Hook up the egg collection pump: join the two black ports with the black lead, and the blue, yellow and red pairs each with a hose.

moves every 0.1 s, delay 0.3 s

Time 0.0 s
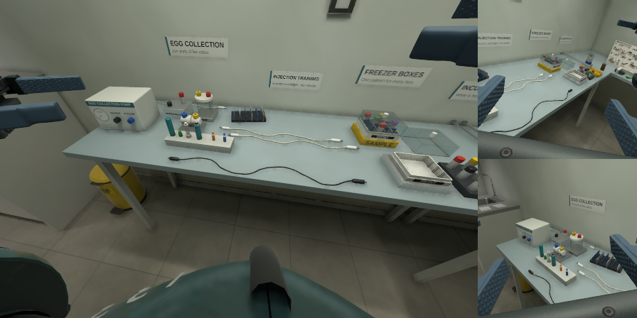C543 R546506296436507576575483564110e626562249 L441525304591506542542497409110e387593256

hold
R500497500 L500497500
R500490500e500490500 L500490500e499490500
R500482500e500482500 L500482500e500482500
R500476500e500476500 L500476500e500476501
R500475500e500475501 L500475500e499476501
R500477500e500477500 L500478500e500477500
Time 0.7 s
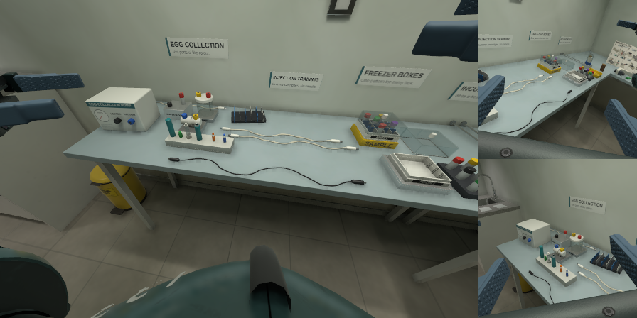C543 R546505296436507576575483564110e626561250 L441524304591506542542497409110e386592256

R500484500e499485498 L500484500e503484498
hold
hold
hold
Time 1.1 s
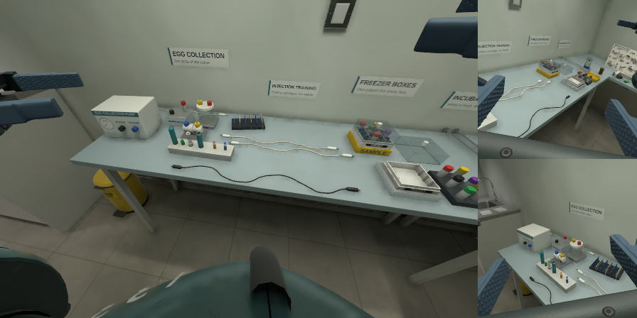C543 R546505296436507576575483564110e626561250 L441525304591506542542497409110e386592256

hold
hold
hold
E500503
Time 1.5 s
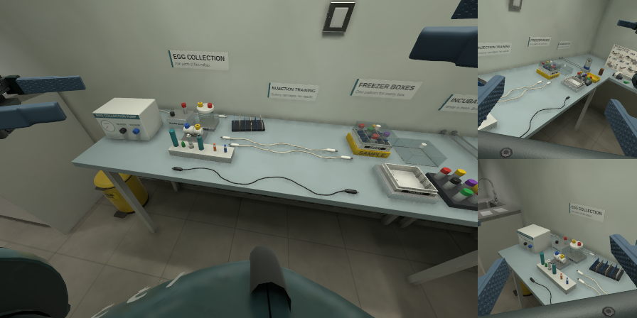C543 R546506296436507576575483564110e626562249 L441525304591506542542497409110e387593256

E500505
hold
hold
hold
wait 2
